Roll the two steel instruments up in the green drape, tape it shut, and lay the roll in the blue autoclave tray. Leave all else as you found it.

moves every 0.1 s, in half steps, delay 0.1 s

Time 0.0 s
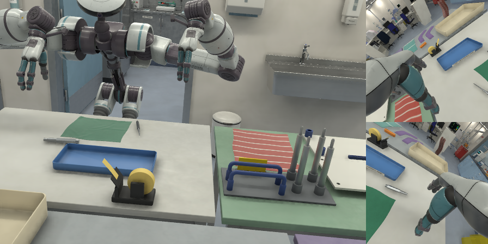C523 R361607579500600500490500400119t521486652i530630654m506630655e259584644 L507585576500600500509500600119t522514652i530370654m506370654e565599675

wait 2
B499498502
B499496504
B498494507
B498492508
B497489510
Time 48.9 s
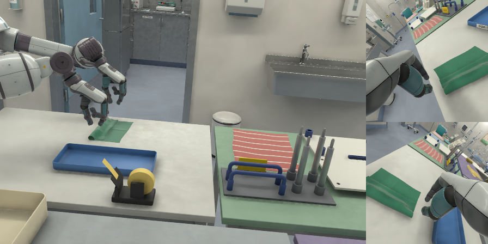C523 R425638559500600500600500493007t522538653i524577655m509554593e299601503 L431637623500600500400500508007t521461653i523423655m509446593e363616729

hold
R497496501 L497496501
L497498501
R500500500
L500500500
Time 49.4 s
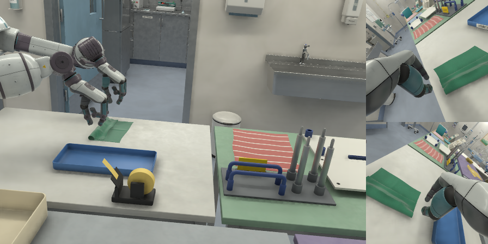C523 R424637559500600500600500493007t522538653i524577655m509554593e299601503 L430637623500600500400500508007t521461653i523423655m509446593e363616730

hold
hold
Lt504499500i500496501m500500501
Lt531486497i499476502m499501514
Lt555464483i503436492m497469553
Lt557444464i510417473m495406556
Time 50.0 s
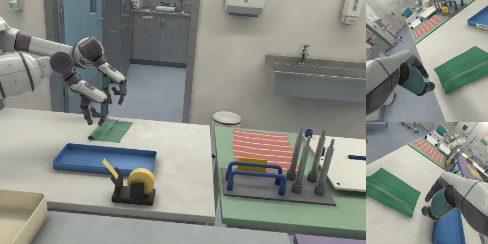C523 R424637559500600500600500493007t522538653i524577655m509554593e299601503 L430637623500600500400500508009t554448650i523393657m508444616e363616730

Lt529434449i513431465m499369513
Lt495443453i511464473m501398478
Lt486467472i506487487
Lt492488489i503495495m501489489
Lt494496498
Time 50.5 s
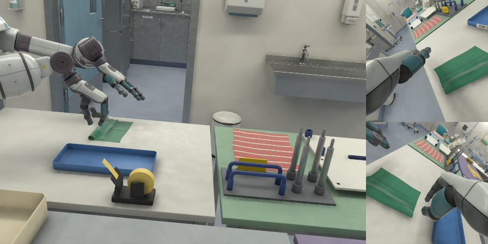C523 R424637559500600500600500493007t522538653i524577655m509554593e299601503 L430637623500600500400500508036t577374592i538323621m506311627e363616730

R491490485 L488510488493504497500i500499499
R474472457 L462528463479512488500t496499501i500499498
R458458432 L439544446467520480500t499499500
R454452424 L432548438462522478500i500500499e462586544
R456452423 L434550439460522477500i500501501
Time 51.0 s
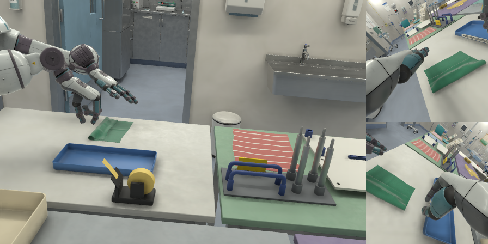C523 R417630547501600500600499493007t522538653i524577655m509554593e289598497 L420644612511597479403515518036t574372592i538322618m507311626e357629736

R457454425 L436552438460522477500t501500500
R457456425 L437552440461522480500t499500500
R457454425e446476478 L436550442463522481500t499500500e445590519
R455454424 L441548446472516485500t500500501
R455452424 L447546453484508492500t498499500
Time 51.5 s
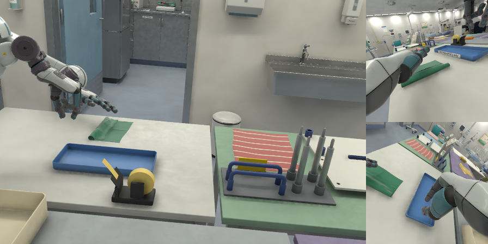C523 R404616525501600500600499493007t522538653i524577655m509554593e274593491 L402657594521582446413541527036t574373592i538323619m507311626e344653742

R465464438 L457544460
R482482467 L472544474
L488544488t499500500e485522493
L499542497e488516501
L500534500
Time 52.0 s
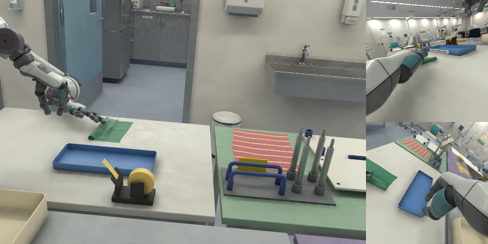C523 R400612519500600500600500493007t522538653i524577655m509554593e269592489 L398668590521581445413541527035t572372592i538323619m507311626e339662738

L498518499
Lm499501502
hold
L500502500m498503504
Lm498504505
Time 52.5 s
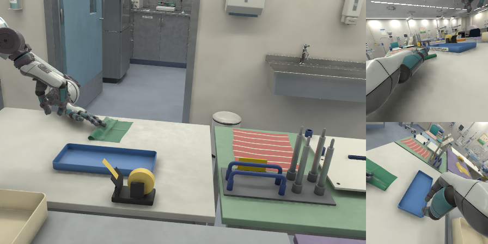C523 R400612519500600500600500493007t522538653i524577655m509554593e269592489 L397670590522580445413542527037t572372592i538323619m507308623e338663738

Lm498505505
R503504499 Lm498505505
R504504500 Lm498505505
hold
hold
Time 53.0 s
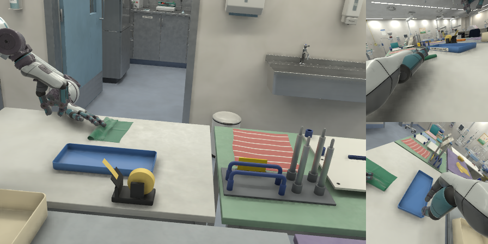C523 R401613519500600500600500493007t522538653i524577655m509554593e269592489 L397669590522580445413542527036t572372592i538323619m507310624e338663738

Lm498505505
hold
Lm498505506
L513506500
L529510498
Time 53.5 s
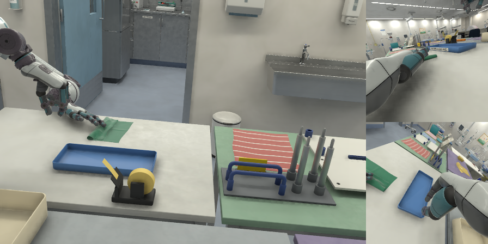C523 R401612519500600500600500493007t522538653i524577655m509554593e269592489 L399670590522580445414543527035t572372592i538323619m507310625e338663738

L546512497
L557510495e518480489
L562510495m497504505e523474489
L560508494
L559506496
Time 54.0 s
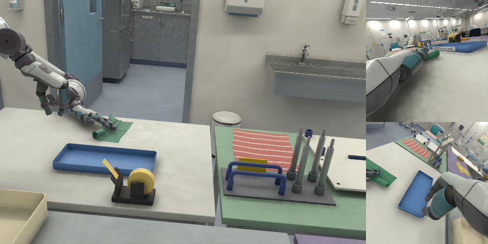C523 R401612519500600500600500493007t522538653i524577655m509554593e269592489 L412671588522581445414542527035t572372592i538323619m506312627e342658735

L559506496
L547506498m498502502
L531500499e512484492
L518476499m499500501e516476499
L509448500m499499500e520470500
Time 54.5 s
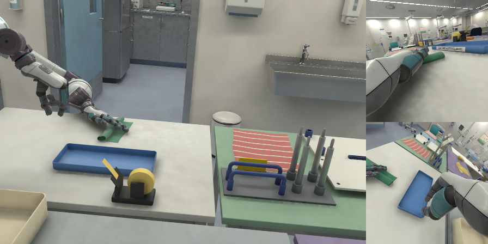C523 R401613519500600500600500493007t522538653i524577655m509554593e269592489 L423670588521581445413541527034t572372592i538323619m504313629e346654732

L482444501m501498498e511480505
L453468502m502498497e496500514
L437490504m502500499e486516516
L434502505m501500500e482522516
L454504503m500501500
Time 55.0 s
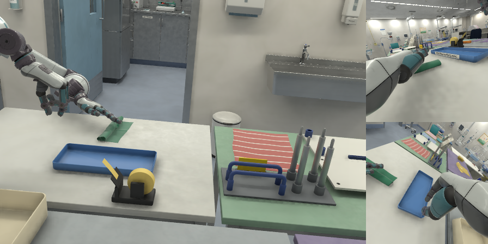C523 R401612519500600500600500493007t522538653i524577655m509554593e269592489 L411662589522581445413542527033t572372592i538323619m506315632e345654735

L482502501m500495494
hold
L500502500
Lm500501500
R500500500 Lm500501500
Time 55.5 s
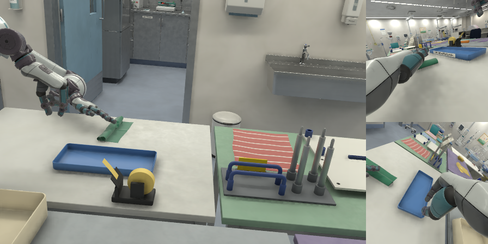C523 R401613519500600500600500493007t522538653i524577655m509554593e269592489 L409662589521581445413541527033t572372592i538323619m506314631e344655736

Lm500501500
L501504498m500493492
hold
hold
Lm500500499
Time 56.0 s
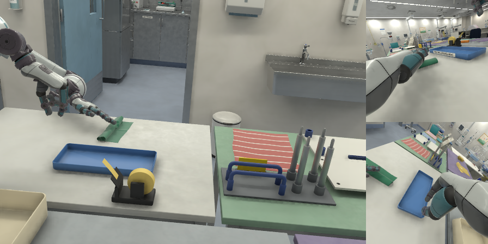C523 R401613519500600500600500493007t522538653i524577655m509554593e269592489 L409663589521581445413541527034t572372592i538323619m506313629e344655736

Lm500500499
L500506500m500501500
L496520500m500494493
L493534501
L496540500
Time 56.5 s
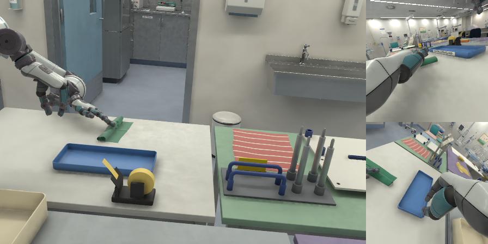C523 R401613519500600500600500493007t522538653i524577655m509554593e269592489 L408667589521581445413542527034t572372592i538323619m507312628e342658736

L507536499m500500499e493510501
L529526498m498499498
L550518497m497504503
L559516496m495504503
L559516496m494504503e520476485
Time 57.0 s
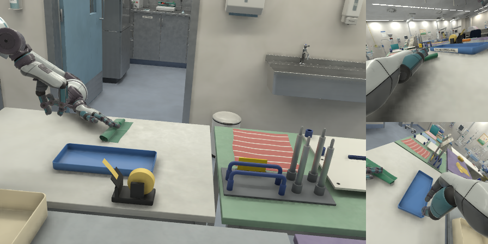C523 R401612519500600500600500493007t522538653i524577655m509554593e269592489 L416670588524580445414544527036t572372592i538323619m510309624e343657734

L559514496m494501499e523474484
L559514496m493504503e522476481
L560514494m494501498e518478480
L553512496m495504502e517478482
L538508498m497501498
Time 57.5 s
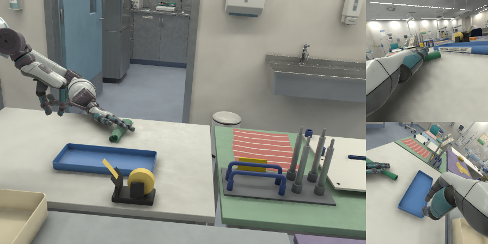C523 R401612519500600500600500493007t522538653i524577655m509554593e269592489 L431672587522581445414542528035t572372592i538323619m504311626e348652729

L524488500m499499496
L513456500m500500498
L497440501m502501502
L466454502m503500503e504488515
L439482503m503500503e490508522
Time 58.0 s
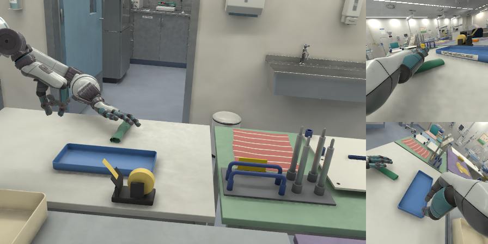C523 R401613519500600500600500493007t522538653i524577655m509554593e269592489 L431663587521581445413541527035t572372592i538323619m504311625e351647730

L429498505m502501502e483520523
L440504506m501499500
L468504503
hold
hold
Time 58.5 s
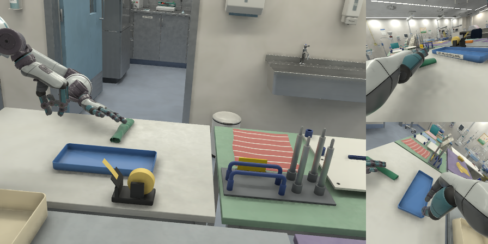C523 R401613519500600500600500493007t522538653i524577655m509554593e269592489 L419663588521581445413541527035t572372592i538323619m506310625e347651734

hold
hold
L503516499
L504532500
L504542500
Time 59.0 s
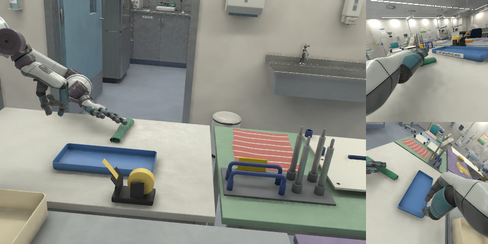C523 R401613519500600500600500493007t522538653i524577655m509554593e269592489 L420667588521581445413541527035t572372592i538323619m506310626e347652733

L504538500
L521526498e501500494
L541514497m498504504e512484488
L555508495m497506507e517478482
L555510495m496506507e518480480
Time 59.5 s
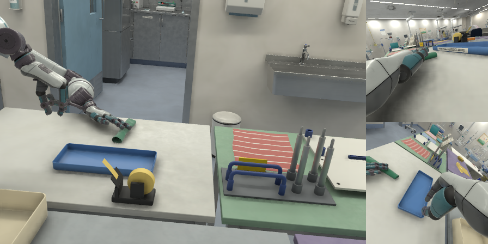C523 R401612519500600500600500493007t522538653i524577655m509554593e269592489 L428671587522580445414543527037t572372592i538323619m509308622e347652731

L554508496e518480480
L554508498m495506507e516480479
L554508496e515478476
L553506496m497504505e515478476
L540504499m498503503
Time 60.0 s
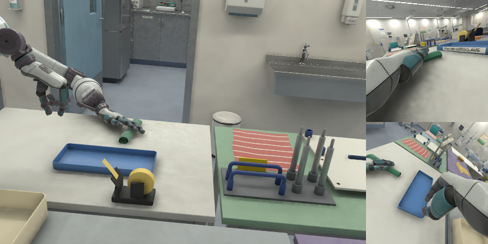C523 R401612519500600500600500493007t522538653i524577655m509554593e269592489 L442671586522581445414542528035t572372592i538323619m505312627e352646725

L527498499m498502503
L516472499
L504444500m500500499
L477448503m502498498e506482516
L447472504m502497496e495504526
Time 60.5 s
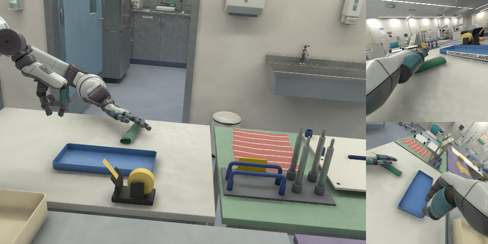C523 R401613519500600500600500493007t522538653i524577655m509554593e269592489 L444663586521581445413541527034t572372592i538323619m504313628e354641725

L434494505m502498497e485522528
L437504504e482526525
L460504501e489514515
hold
L500500500
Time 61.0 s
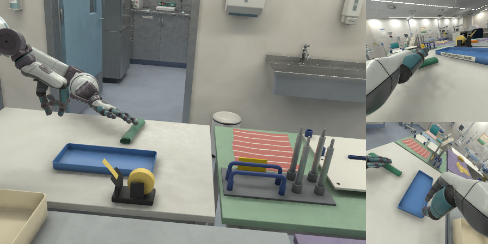C523 R401612519500600500600500493007t522538653i524577655m509554593e269592489 L431662587522581445413542527035t572372592i538323619m506311626e351646730

hold
hold
hold
hold
L511466514512494508500
L525432527524486515500
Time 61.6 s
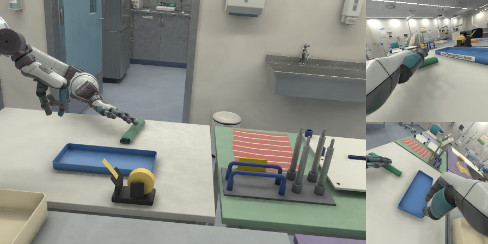C523 R401613519500600500600500493007t522538653i524577655m509554593e269592489 L434658589520584450411537526035t572372592i538323619m506311625e353643730

L530412531530484516500
L530420531530484516500e543400474
L532418530530484516500e540398466
L532418530531484519500e533400458
L531418532531482519500e527402451
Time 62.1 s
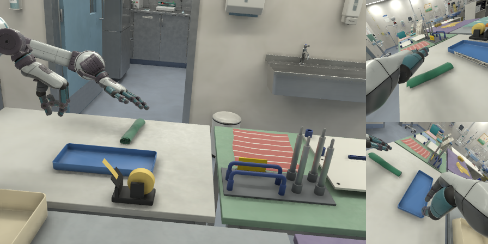C523 R401613519500600500600500493007t522538653i524577655m509554593e269592489 L441639598512596474404517520035t572372592i538323619m506311625e363617722

L530418531530482516500e522404448
L525422536530484516500e515408452
L516424542528486515500
L495436553520490509500
L474448565510496502500
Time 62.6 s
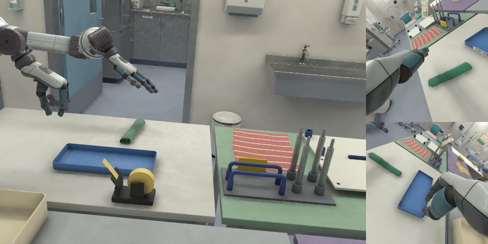C523 R401613518500600500600500493007t522538653i524577655m509554593e269592489 L444619610500600498400500508035t572372592i538323619m506311625e367596713

L457458579
L446460588502500501500e490494588
L441462590e486490593
L440462587e482490591
L439464584e480492586
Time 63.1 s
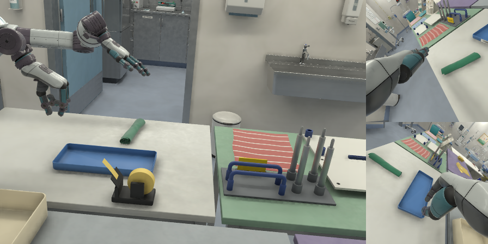C523 R401613519500600500600500493007t522538653i524577655m509554593e269592489 L431608633501600500400501508035t572372592i538323619m506311625e364593737

L440464587e477492584
L439462589
L440460587
L440462587
L444466580
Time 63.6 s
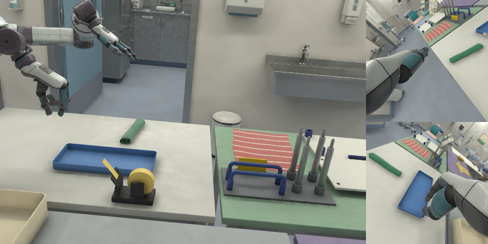C523 R401613519500600500600500493007t522538653i524577655m509554593e269592489 L413596658501600500400501508035t572372592i538323619m506311625e357592759

L464480550e478490547
L488492517
hold
L503502497
hold
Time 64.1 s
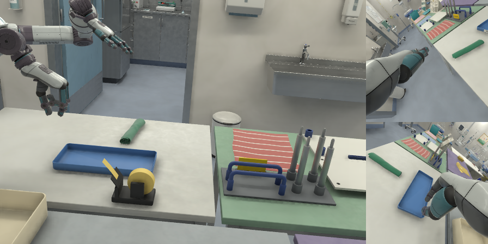C523 R401613518500600500600500493007t522538653i524577655m509554593e269592489 L410594662500600500400500508035t572372592i538323619m506311625e354590765

hold
L499500502
hold
hold
hold
L499500502 B500503498
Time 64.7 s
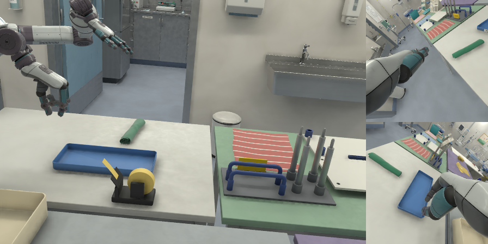C523 R401613519500600500600500493007t522538653i524577655m509554593e269592489 L410595662500600500400500508035t572372592i538323619m506311625e354590765

B501508496
L501500503 B501514493
B502519490
B502524487
B502528485
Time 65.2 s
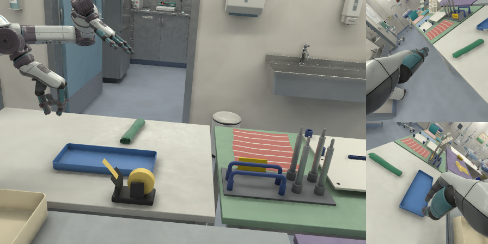C523 R398613521500600500599500490007t522538653i524577655m509554593e266592496 L412594665500600500401500511035t572372592i538323619m506311625e359590769

B503531483
B503534481
B504535481
B504536480
B504536480
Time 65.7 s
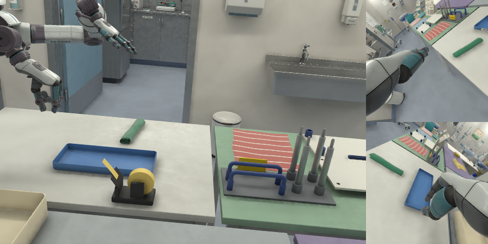C523 R392612527500600500599500483007t522538653i524577655m509554593e258592511 L416594669500600500402500517035t572372592i538323619m506311625e370590776

B503536481
B503534482
B503531483
B502527485
B502522488
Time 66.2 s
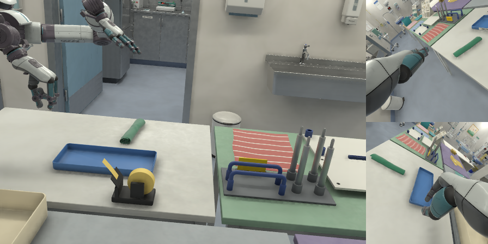C523 R387612533500600500597500476007t522538653i524577655m509554593e252592526 L420595674500600500403500524035t572372592i538323619m506311625e381590783

B502518490
B501513493
B500507496
hold
B501501499
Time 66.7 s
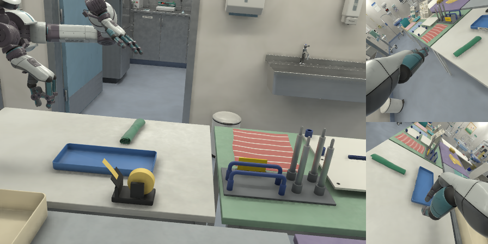C523 R385612535500600500597500474007t522538653i524577655m509554593e250592531 L421594675500600500403500526035t572372592i538323619m506311625e385590786

B502502498
B503504497
B504506497
B505507496
B505508495
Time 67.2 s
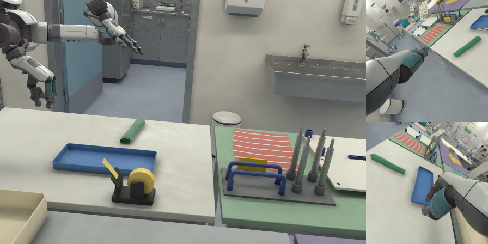C523 R385612535500600500596500473007t522538653i524577655m509554593e250592532 L423594674500600500404500527035t572372592i538323619m506311625e388590786

B506510494
B508511493
B509512492
B510513492
B510514491
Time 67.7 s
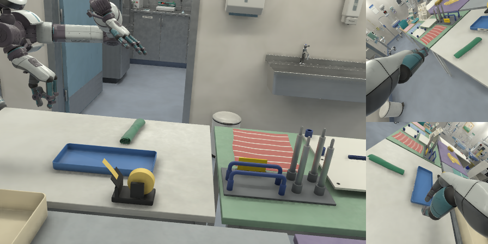C523 R386613535500600500596500471007t522538653i524577655m509554593e252592536 L428595674500600500405500530035t572372592i538323619m506311625e396590786

B511516490
B512517489
B514518488
B514520487
B515521486
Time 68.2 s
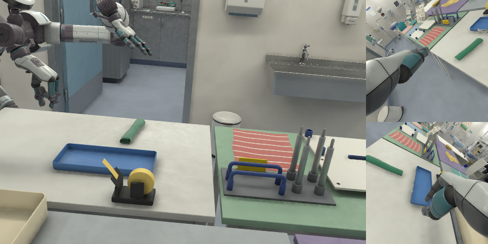C523 R388613536500600500594500467007t522538653i524577655m509554593e254592542 L435594672500600500406500534035t572372592i538323619m506311625e408590786

B516522486
B517523485
B518524484
B519525483
B519526483
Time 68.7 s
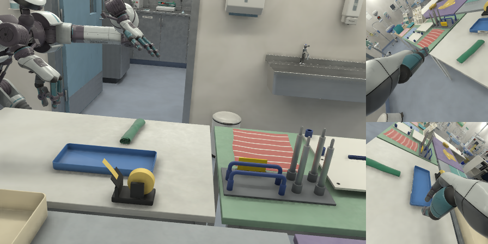C523 R391613536500600500592500461007t522538653i524577655m509554593e257592551 L446594670500600500408500539035t572372592i538323619m506311625e425590784

B520528482
B521529482
B522530481
B522530480
B523531479
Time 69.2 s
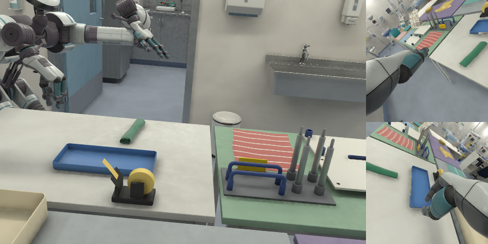C523 R394613537500600500589500455007t522538653i524577655m509554593e261592561 L458595666500600500411500546035t572372592i538323619m506311625e446590782

B524532479
B524533479
B525534478
B526534478
B526535477
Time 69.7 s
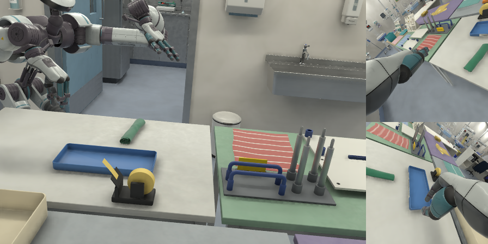C523 R397612537500600500585500448007t522538653i524577655m509554593e267592572 L472594661500600500415500553035t572372592i538323619m506311625e469590777

B526536477
B527537476
B528537476
B528537475
B528538475
